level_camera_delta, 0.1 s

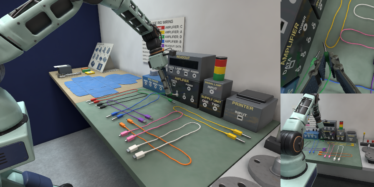R 132 267 768, 30 94 -12, -37 0 -93, 12. Base. Camera 355, -1 35 94, 100 3 0

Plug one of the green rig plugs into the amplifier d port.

R511497464501456501489 B500500500
